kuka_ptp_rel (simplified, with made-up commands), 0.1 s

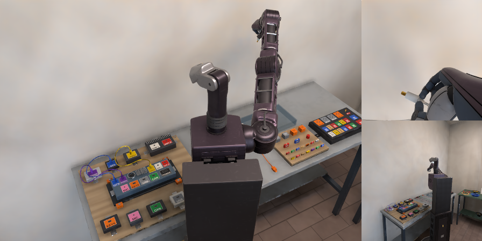R joints 103 14 -19 15 28 -69 -55, 730 -281 534, 34 -38 -86, 81 58 7, 1, tips 15 29 91, 15 47 92, 6 38 53, -9 35 47, -18 35 43. Torso joints 822. Base. Camera -766 87 1311, 76 3 -65, -1 -100 -6

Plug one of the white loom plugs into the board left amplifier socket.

GRIP(0.0)
